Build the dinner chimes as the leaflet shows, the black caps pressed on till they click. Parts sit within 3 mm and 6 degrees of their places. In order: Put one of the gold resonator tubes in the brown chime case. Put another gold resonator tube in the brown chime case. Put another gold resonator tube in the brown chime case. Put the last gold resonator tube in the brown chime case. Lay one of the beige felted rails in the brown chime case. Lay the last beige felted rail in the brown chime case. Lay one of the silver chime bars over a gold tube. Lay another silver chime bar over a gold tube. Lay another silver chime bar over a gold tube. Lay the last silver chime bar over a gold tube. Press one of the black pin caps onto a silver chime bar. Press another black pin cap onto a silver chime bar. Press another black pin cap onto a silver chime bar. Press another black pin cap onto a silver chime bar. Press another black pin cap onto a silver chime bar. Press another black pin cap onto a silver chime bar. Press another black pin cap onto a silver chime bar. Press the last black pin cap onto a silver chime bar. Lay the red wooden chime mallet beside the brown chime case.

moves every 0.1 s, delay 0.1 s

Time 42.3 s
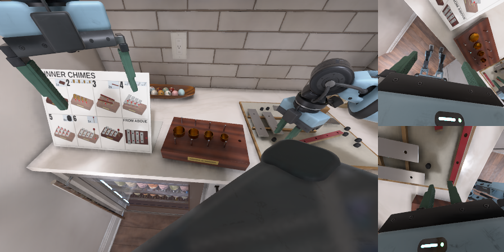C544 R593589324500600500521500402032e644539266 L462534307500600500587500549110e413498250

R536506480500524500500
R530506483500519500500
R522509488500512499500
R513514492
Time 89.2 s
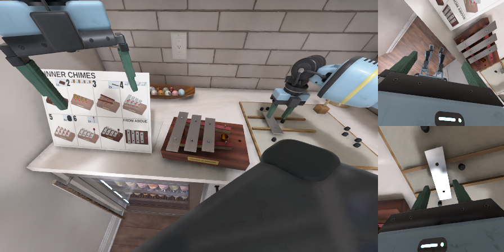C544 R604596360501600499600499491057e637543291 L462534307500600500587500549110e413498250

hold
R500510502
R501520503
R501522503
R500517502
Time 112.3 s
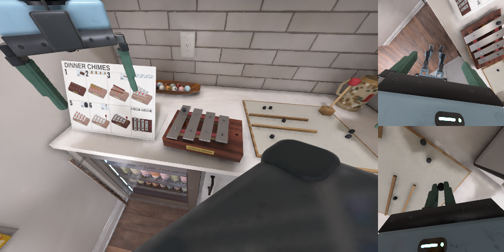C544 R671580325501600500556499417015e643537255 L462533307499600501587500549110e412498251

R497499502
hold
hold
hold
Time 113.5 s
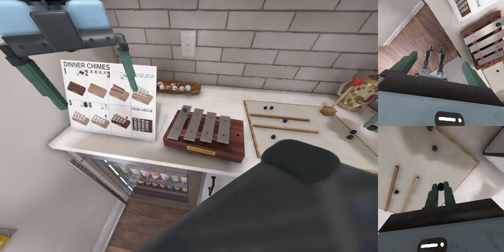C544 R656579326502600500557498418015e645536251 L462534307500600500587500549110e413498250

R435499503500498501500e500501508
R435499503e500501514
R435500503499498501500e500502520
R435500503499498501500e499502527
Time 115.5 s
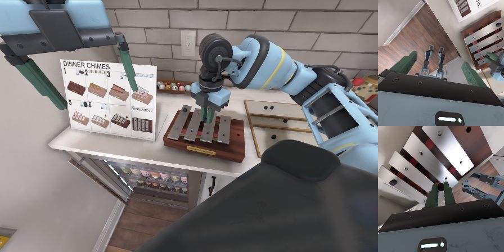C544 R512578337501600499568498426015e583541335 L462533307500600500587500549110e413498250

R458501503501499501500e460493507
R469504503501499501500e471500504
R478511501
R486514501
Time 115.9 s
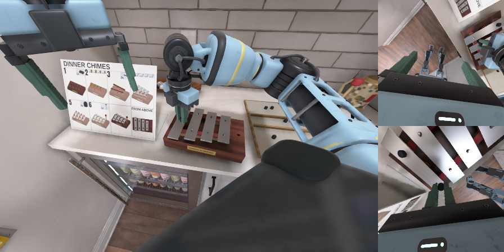C544 R495579339501600500569499427015e569539338 L462533307500600500587500549110e413498250

R493517501
R498511501
hold
hold
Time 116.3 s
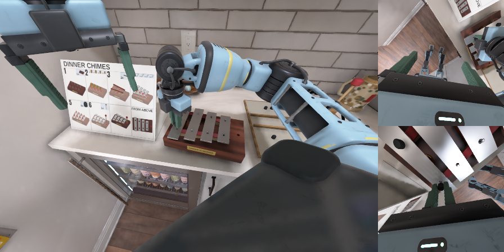C544 R492585339501600500569499428015e568542338 L462534307500600500587500549110e413498250

hold
hold
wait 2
R499502500
R499505500
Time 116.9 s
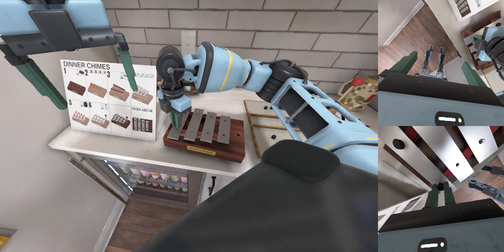C544 R492585339501600500569499427015e568542338 L462534307500600500587500549110e413498250

R499507500
R499507500
R500507500
R500507500
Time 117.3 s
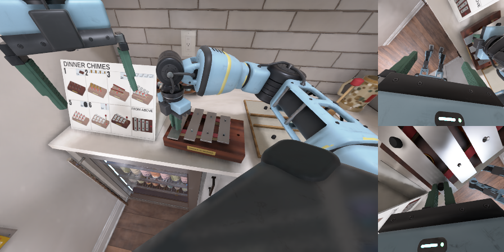C544 R492588339501600500569499428015e567544338 L462534307500600500587500549110e413498250

R500508500
R500507500
hold
hold
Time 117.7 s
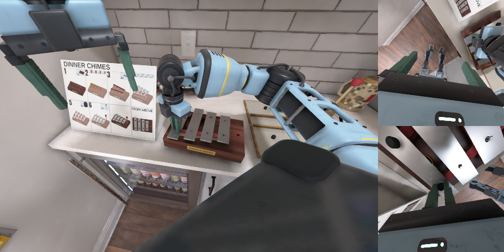C544 R491589339501600500569500427015e568544338 L462534307500600500587500549110e413498250

R500501500
R500497500
R500496500
hold
hold
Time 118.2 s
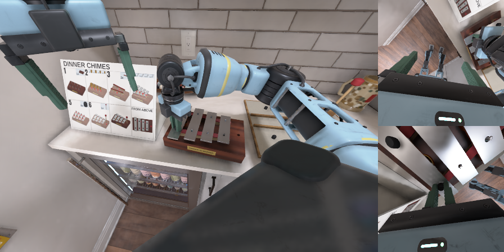C544 R492589339501600500569499427015e568544338 L462533307500600500587500549110e413498249

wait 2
R500498500
R500499500500500500510
R500500500500500500509
hold
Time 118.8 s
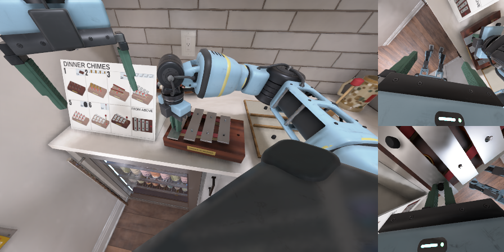C544 R492589339501600500569499427025e568544338 L462533307500600500587500549110e413498250

hold
R501499500
R502487500
R506476500500500500506
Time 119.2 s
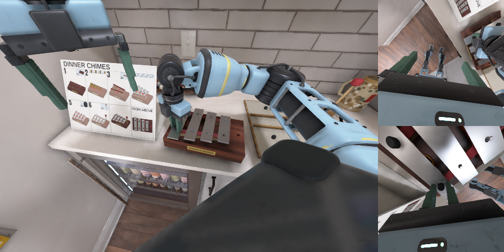C544 R492588339501600500569499428024e568543338 L462534307500600500587500549110e413498250

R525477500
R545484500
R558493501e555497489
R561501500e559501484
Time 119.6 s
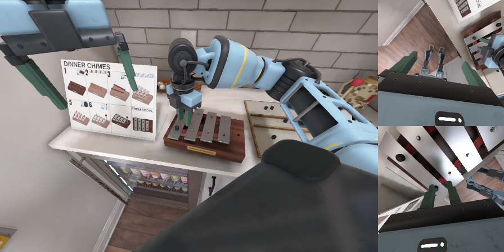C544 R506579339501600500569500427030e584540335 L462534307500600500587500549110e413498250

R562505500e561504478
R562505500e558505473
R562504500e555504468
R562505500e553503463
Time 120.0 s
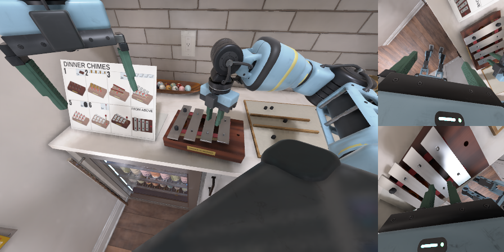C544 R533581339500600500569499428030e610543323 L462534307500600500587500549110e413498250

R561505501e551502458
R561505501
R561504501
R561504500
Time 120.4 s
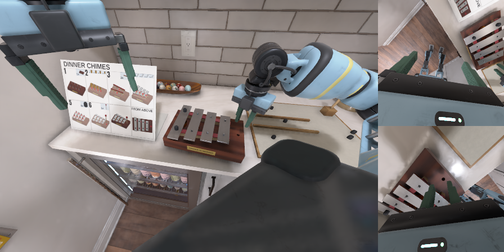C544 R561583338500600499569499428030e630543302 L462534307500600500587500549110e413498250

R561504501
R561505501
R561504501501500500500e519502454
R562504501e514502458
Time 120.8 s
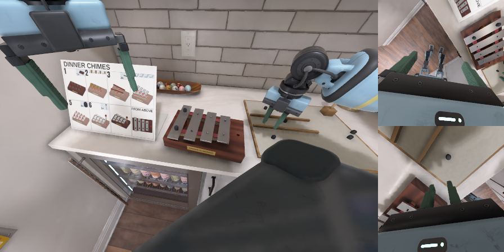C544 R588585338500600499569499428030e641543280 L462534307500600500587500549110e413498250

R562504501e510503464
R561504501
R561504501
R562505501
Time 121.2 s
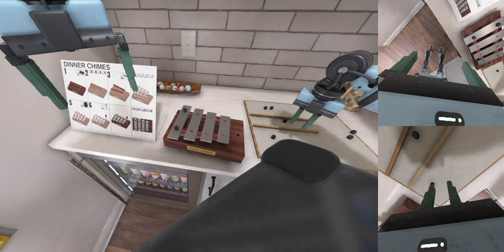C544 R616587338500600500569500428030e644543266 L462534307500600500587500549110e413498250

R562504502e502501485
R561504502e501503491
R561505502e500500496
R561504502e500499502
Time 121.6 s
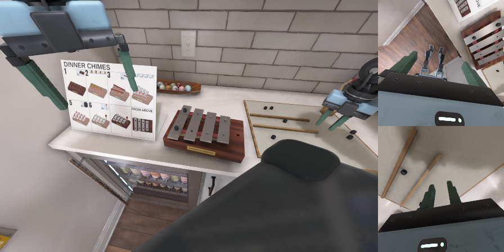C544 R643589337500600499569500428030e645543261 L462534307500600500587500549110e413498250

R561503502e499500505
R559504502e498499510
R550505502e498500515
R538505503
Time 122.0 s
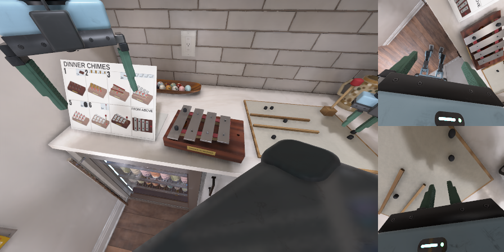C544 R670590336500600499569500427030e644543265 L462534307500600500587500549110e413498250

R524510502
R512514502
R505509502
hold
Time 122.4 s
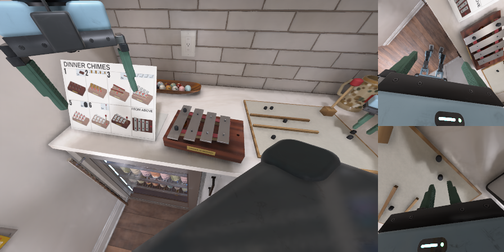C544 R679595337500600499569499428030e644544269 L462534307500600500587500549110e413498250

hold
hold
hold
R499509501
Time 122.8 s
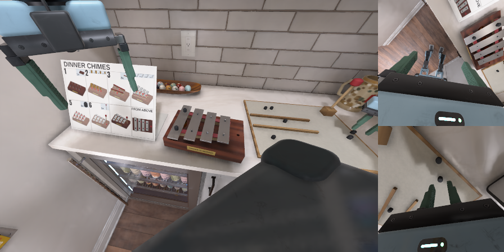C544 R679595337500600499569499428030e644544269 L462534307500600500587500549110e413498250

R499518502
R500519502
R500516501
R500514500
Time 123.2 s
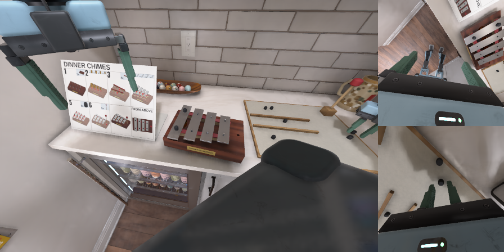C544 R679602337500600499569499428030e644545269 L462534307500600500587500549110e413498250

R499512500e500506500
R500507500
hold
hold
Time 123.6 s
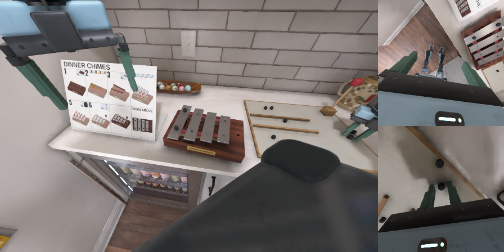C544 R679606337500600499569499428030e644547269 L462534307500600500587500549110e413498250

R500500500
R500500500500500500479
hold
hold
hold
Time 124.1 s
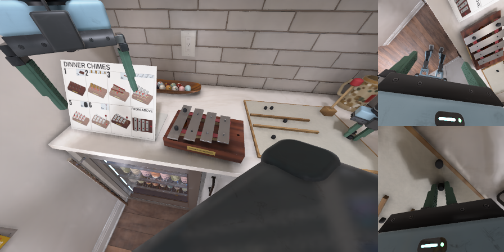C544 R679606337500600499569499428015e644547269 L462534307500600500587500549110e413498250

R500498500
R500486500
R497472500
R484463501
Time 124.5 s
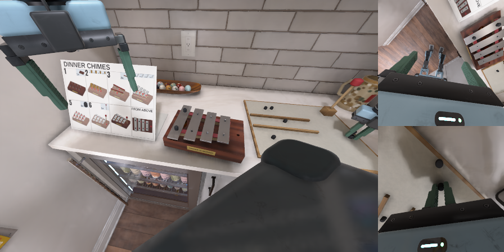C544 R679602337500600499569499428015e644545268 L462534307500600500587500549110e413498250

R468462503e501494491
R452475506e501499492
R441489507e501501495
R435495508e500501500
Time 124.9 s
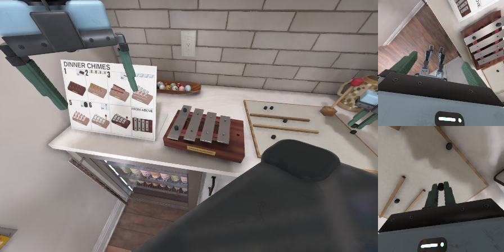C544 R663589340501600500569499428015e644543265 L462534307500600500587500549110e413498250

R434496508e499501506
R434496507e498501512
R435495508e497500517
R435495508e495501524
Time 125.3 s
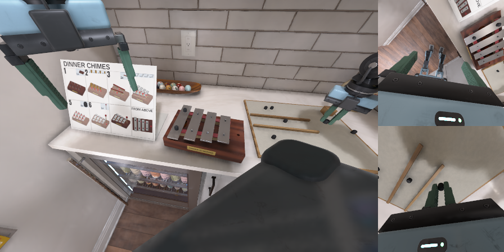C544 R635586344501600500569499428015e644543269 L462533307500600500587500549110e413498250

R434496508
R435496508
R435496508
R435495507
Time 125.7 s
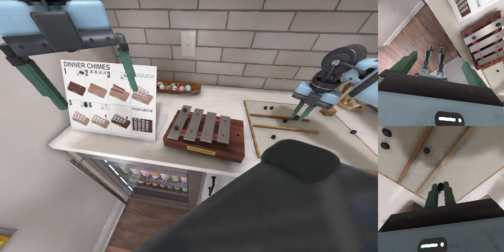C544 R606585348501600500569499427015e640543283 L462534307500600500587500549110e413498250

R436495507
R437495508
R437495508
R436495508
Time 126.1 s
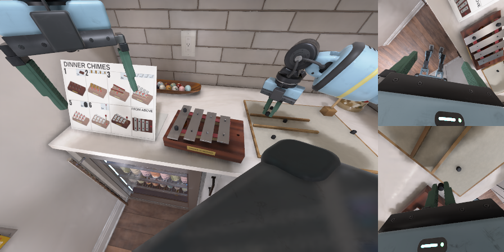C544 R577582352501600500569499427015e630543303 L462534307500600500587500549110e413498250

R436495508e462499544
R436495508e458497541
R436495508500500500500e453496539
R437496508
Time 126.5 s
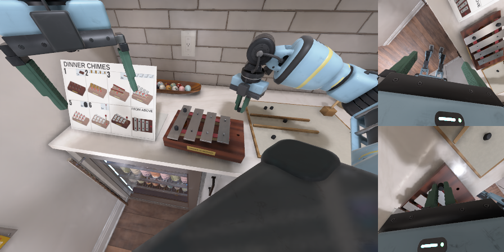C544 R549580356501600500569499427015e611542322 L462534307500600500587500549110e413498250

R438495508
R446495507
R455497505
R467502504
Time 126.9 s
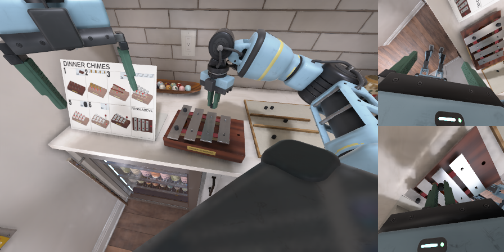C544 R523578360501600499569499427015e590541333 L462533307500600500587500549110e413498250

R477508503
R487514502
R493516502
R497511501
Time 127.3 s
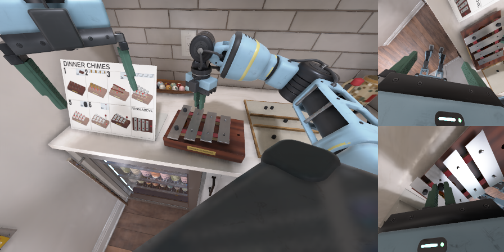C544 R514582361501600500569499427015e584543335 L462533307500600500587500549110e413498250

hold
hold
hold
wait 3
R501503500
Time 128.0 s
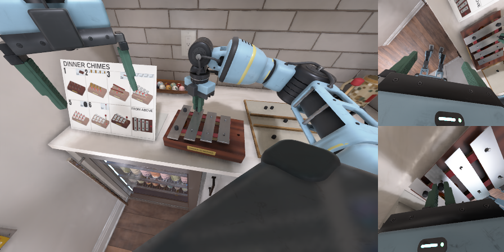C544 R514584361501600500569499428015e584543335 L462533307500600500587500549110e413498250

R502506500
R501508500
R500507500
R500507500
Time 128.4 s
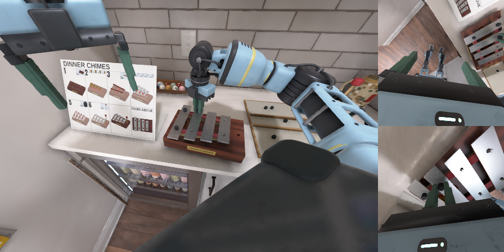C544 R514587361501600500569499428015e585544335 L462533307500600500587500549110e413498250

R500508500
R500508500
R501508500
hold
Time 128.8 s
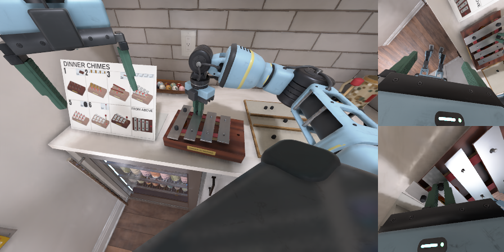C544 R514589361501600500569500428015e585546335 L462533307500600500587500549110e413498250

hold
R500501500
R500497500
R500496500
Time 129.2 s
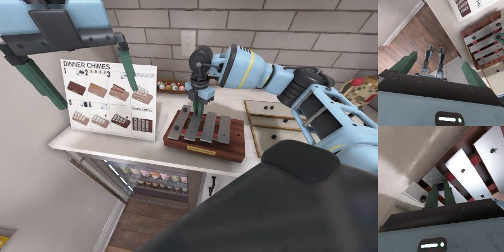C544 R514589361501600500569499428015e585545334 L462533307500600500587500549110e413498249

hold
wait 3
R500498500
R500499500500500500510
R500500500500500500509
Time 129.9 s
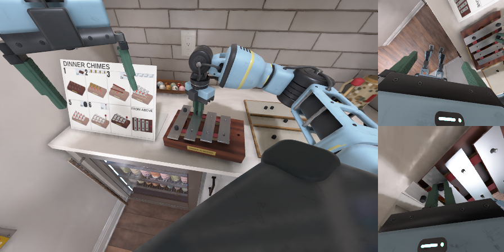C544 R514589361501600500569499428019e585546335 L462533307500600500587500549110e413498250

hold
hold
R501499500
R502487500
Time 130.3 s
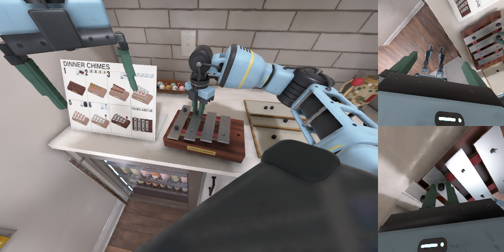C544 R514589361501600500569499428024e585545335 L462533307500600500587500549110e413498250

R507476500500500500506
R526479499500498500500e521489493
R547488499500495500500
R559498499500491500500
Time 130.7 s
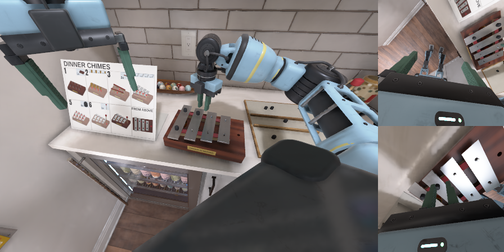C544 R526581361501600500571500430024e595542331 L462534307500600500587500549110e413498250

R562505498500489500500
R562508498500488500500
R561508499500488500500
R561508499500488500500
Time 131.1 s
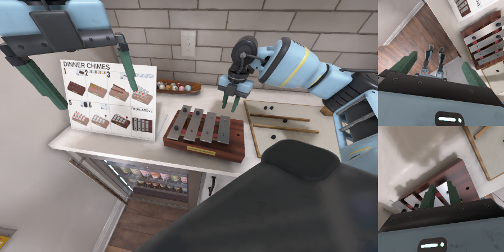C544 R553584360500600500583500444030e616544318 L462534307500600500587500549110e413498250

R562509499499489499500
R562508498499489499500
R561508496500488500500
R554509482500489500500
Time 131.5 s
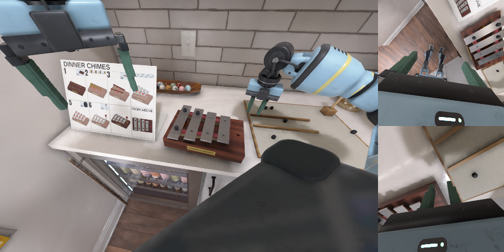C544 R580587358500600500591500460030e631544301 L462534307500600500587500549110e413498250

R546509468500490500500e529499451
R532508462500492500500e523498453
R518508464500494500500e517499460
R509512475
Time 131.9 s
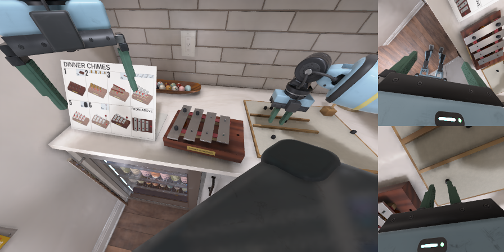C544 R595591343500600500596500472030e641543281 L462534307500600500587500549110e413498250

R504515488
R501511495
hold
hold
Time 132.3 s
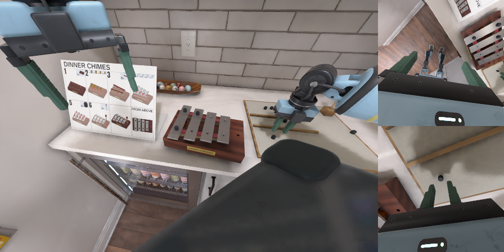C544 R596596339500600500596500472030e642543277 L462534307500600500587500549110e413498250

hold
hold
R501509502
R501517502500500499500
R501519502
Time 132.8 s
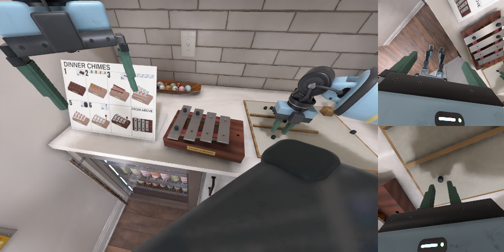C544 R596599340501600499596499472030e642542278 L462534307500600500587500549110e413498250

R500517501
R500514501
R500512500
R500507500
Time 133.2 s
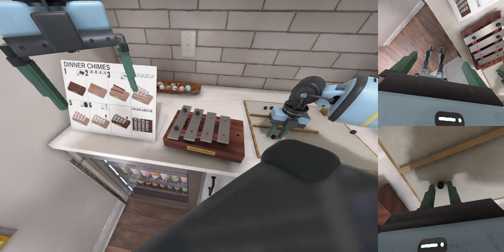C544 R597606340501600499596499472030e642542279 L462534307500600500587500549110e413498250

hold
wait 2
R500500500500500500478
hold
hold
